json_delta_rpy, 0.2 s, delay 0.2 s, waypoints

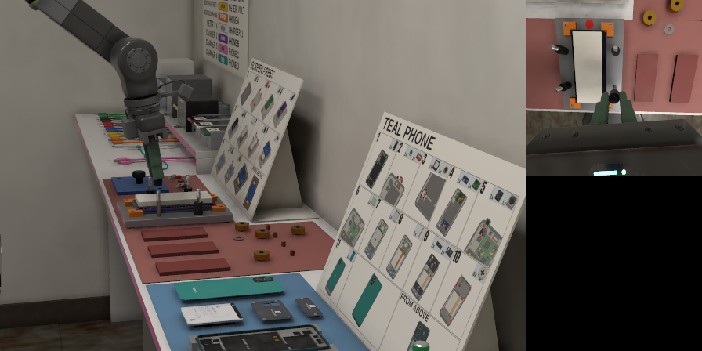R 470 -21 109, 17 2 -98, 9 -100 0, 17. Base. Camera 207 -1673 498, 27 93 -23, 96 -28 1

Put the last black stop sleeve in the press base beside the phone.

{"arm": {"position": {"x": 0.7, "y": -0.4, "z": -8.2}, "rotation": {"roll": 0.0, "pitch": 0.6, "yaw": -0.3}, "grip": 0.00}, "base": {"forward": 0.1, "left": 0.6, "turn_left": 0.0}}
